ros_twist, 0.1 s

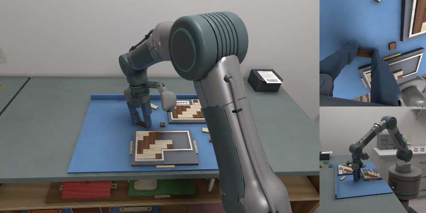R 571 80 27, -14 -15 -98, -69 -69 21, 39. Base. Camera -37 245 597, 75 -26 -61, -30 -95 4

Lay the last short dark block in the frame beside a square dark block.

twist: {linear: {x: -0.046, y: -0.018, z: 0.071}, angular: {x: -0.01, y: 0.01, z: -0.30}}
gripper: {position: 0.037}
cmd_vel: {linear: {x: 0.000, y: 0.000}, angular: {z: 0.00}}
